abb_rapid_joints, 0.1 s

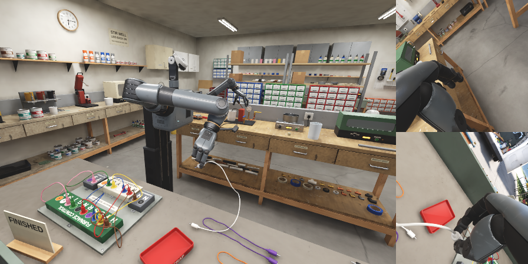R joints 101 91 -102 98 -101 104 -82, 471 -420 288, -28 1 -96, 11 -99 -5, 0, tips 14 35 123, 24 58 125, 6 45 64, -13 41 58. L joints -30 64 65 106 86 -92 -12, 332 636 359, 0 0 -100, -100 0 0, 96, tips 17 13 122, 29 -106 123, 6 -107 125, -18 -107 121. Torso joints 757. Base. Camera 757 -995 634, -44 84 -32, 88 47 2
T_ROB_R: MoveAbsJ [101.0,91.0,-102.3,97.5,-101.2,103.8,-81.8], vmax, fine, tool0;
T_ROB_R: g_MoveTo 0.0;
T_ROB_R: Set_thumb [13.8,35.1,122.7];
T_ROB_R: Set_index [24.4,57.6,124.8];
T_ROB_R: Set_middle [5.6,44.6,64.4];
T_ROB_R: Set_ring [-13.4,41.4,57.6];
T_ROB_L: MoveAbsJ [-30.1,64.5,65.3,106.3,86.3,-91.6,-12.4], vmax, fine, tool0;
T_ROB_L: g_MoveTo 96.0;
T_ROB_L: Set_thumb [16.8,12.6,122.0];
T_ROB_L: Set_index [29.1,-106.0,123.5];
T_ROB_L: Set_middle [5.6,-106.9,124.6];
T_ROB_L: Set_ring [-18.0,-107.0,121.0];
Set_torso [756.6];
Set_base [0.0,0.0,0.0];

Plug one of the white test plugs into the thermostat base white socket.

T_ROB_R: MoveAbsJ [104.7,94.6,-97.3,95.8,-99.7,103.5,-82.1], vmax, fine, tool0;
T_ROB_R: Set_thumb [19.2,51.2,117.3];
T_ROB_R: Set_index [23.5,41.1,117.9];
T_ROB_R: Set_middle [5.6,44.9,63.1];
T_ROB_R: Set_ring [-13.3,41.8,57.2];
T_ROB_L: MoveAbsJ [-30.0,64.6,65.0,106.0,86.2,-91.4,-12.5], vmax, fine, tool0;
